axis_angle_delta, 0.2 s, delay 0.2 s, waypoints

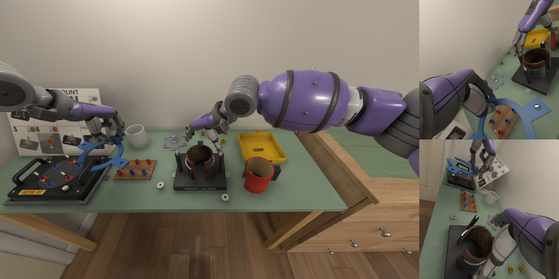R 511 21 974, 0 -1 -100, 57 82 -1, 96, tips 15 -19 119, 21 112 121, 4 113 121, -12 115 117. L 493 287 1022, 0 0 -100, -91 42 0, 8, tips 15 -35 124, 24 -57 125, 7 -58 125, -10 -43 55. Base. Head 0 42. Camera 176 1 1303, 74 0 -67, 0 -100 0

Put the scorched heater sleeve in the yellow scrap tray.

right position: 0.6 1.2 -0.6; rotation: 0.62 -0.77 -0.15 0.4; thumb: 0.1 -0.1 0.0; index: 0.0 0.1 -0.1; ring: 0.0 0.0 0.0
left position: 0.0 -0.1 0.1; rotation: 0.88 0.46 0.14 0.3; gripper: 0.0; thumb: 0.2 -1.7 -0.6; index: -0.2 0.9 -0.3; middle: -0.1 0.8 -0.4; ring: 0.0 0.0 0.0
base: 0.0 0.0 0.0
